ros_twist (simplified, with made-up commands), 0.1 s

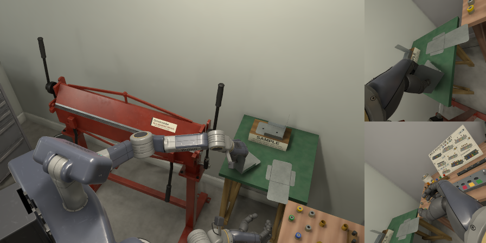R 520 -301 937, 95 24 -19, 24 -97 0, 31, tips 15 24 124, 21 70 125, 4 70 125, -12 69 122, -28 72 109. L 718 -8 831, 12 18 -98, -93 36 -5, 0, tips 19 -45 122, 23 -55 127, 3 -50 127, -12 -47 120, -28 -49 109. Base. Camera -42 -568 1945, 45 56 -69, 78 -62 0

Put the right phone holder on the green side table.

right_twist: {linear: {x: 0.000, y: 0.000, z: 0.000}, angular: {x: 0.00, y: 0.00, z: 0.00}}
right_gripper: {position: 0.031}
right_thumb: {thumb_x: 0.000, thumb_y: 0.000, thumb_z: 0.000}
right_index: {index_x: 0.000, index_y: 0.000, index_z: 0.000}
right_middle: {middle_x: 0.000, middle_y: 0.000, middle_z: 0.000}
right_ring: {ring_x: 0.000, ring_y: 0.000, ring_z: 0.000}
right_little: {little_x: 0.000, little_y: 0.000, little_z: 0.000}
left_twist: {linear: {x: 0.002, y: 0.001, z: -0.013}, angular: {x: 0.01, y: -0.04, z: 0.13}}
left_gripper: {position: 0.000}
left_thumb: {thumb_x: 0.000, thumb_y: 0.000, thumb_z: 0.000}
left_index: {index_x: -0.006, index_y: 0.017, index_z: -0.005}
left_middle: {middle_x: 0.000, middle_y: 0.000, middle_z: 0.000}
left_ring: {ring_x: 0.000, ring_y: 0.000, ring_z: 0.000}
left_little: {little_x: 0.000, little_y: 0.000, little_z: 0.000}
cmd_vel: {linear: {x: 0.000, y: 0.000}, angular: {z: 0.00}}
